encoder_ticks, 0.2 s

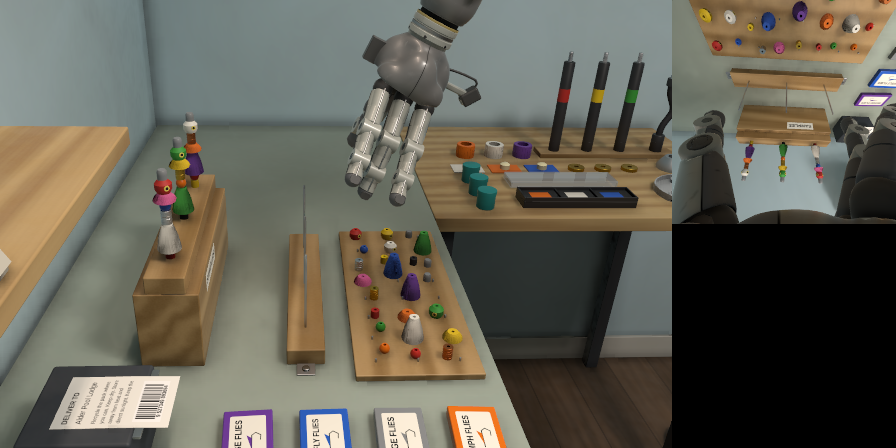R joints 16 9 14 125 12 28 -137, 580 14 214, 40 15 -91, -35 94 0, 152, tips 0 -93 176, 30 123 159, 0 90 178, -30 123 159. Torso joints 734. Camera 370 827 538, 26 -85 -45, -95 -30 2
2235,2150,2203,3466,2180,2372,492,152,0,-93,176,30,123,159,0,90,178,-30,123,159,734

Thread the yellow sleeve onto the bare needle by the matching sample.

2207,2166,2184,3451,2110,2409,545,142,0,-81,176,30,126,156,0,78,178,-30,126,156,734
